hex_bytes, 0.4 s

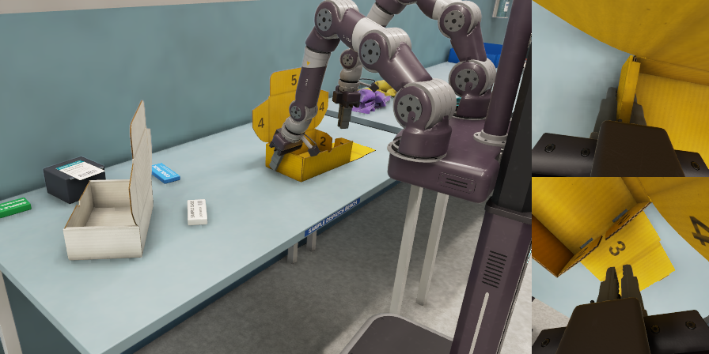R 277 495 1526, -3 100 4, -29 -5 96, 9. L 49 578 1356, -30 90 31, 72 0 70, 13. Base. Camera 601, 1 42 91, 100 -3 0

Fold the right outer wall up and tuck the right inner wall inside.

66C8857F980B7E7B9BFFF800800800800800800FF4800800800
